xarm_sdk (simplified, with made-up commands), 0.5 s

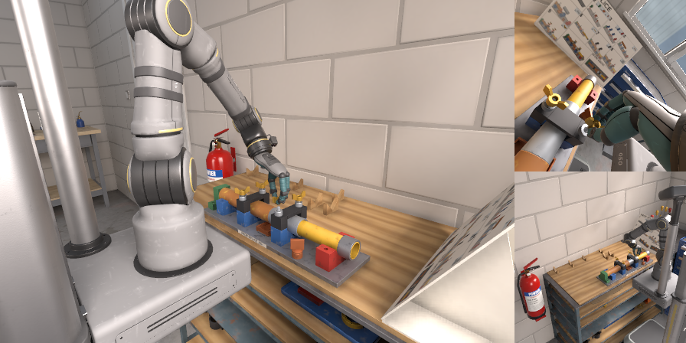R 333 -21 152, 0 -2 -100, -13 -99 2, 11, tips 13 27 105, 18 51 106, 3 50 106. Base. Camera -129 -468 411, 63 72 -28, 74 -67 -4
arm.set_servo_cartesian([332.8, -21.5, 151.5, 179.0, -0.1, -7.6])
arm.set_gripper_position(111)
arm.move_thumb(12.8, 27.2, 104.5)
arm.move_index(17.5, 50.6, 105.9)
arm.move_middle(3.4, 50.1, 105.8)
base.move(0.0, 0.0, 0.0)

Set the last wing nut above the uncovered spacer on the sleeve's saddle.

arm.set_servo_cartesian([333.1, -22.3, 148.7, 179.0, -0.1, -7.9])
arm.set_gripper_position(0)
arm.move_thumb(14.2, 41.2, 99.6)
arm.move_index(16.9, 40.9, 102.7)
arm.move_middle(3.6, 44.5, 102.7)
base.move(0.0, -0.2, 0.0)
